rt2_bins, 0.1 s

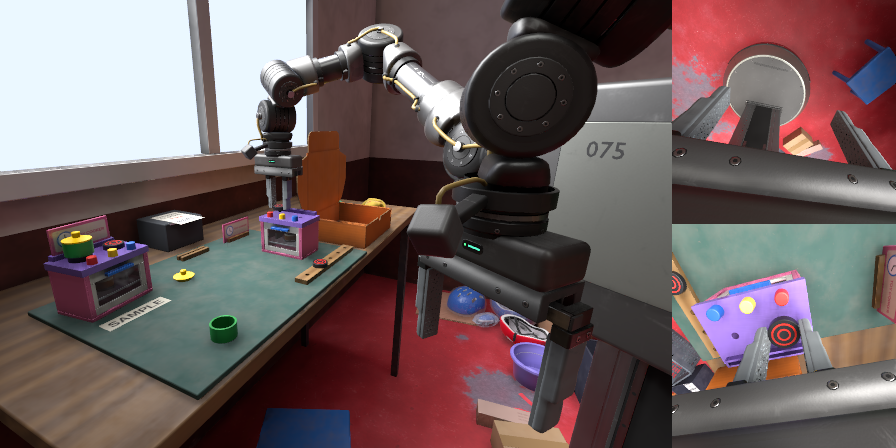R 280 -680 928, 0 0 -100, 59 -81 0, 32. L 314 -39 931, 0 0 -100, 0 -100 0, 110. Camera 537 125 1122, -44 -85 -28, -89 46 2

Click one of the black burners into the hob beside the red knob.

0 128 128 125 128 128 128 192 128 128 128 128 128 128 0
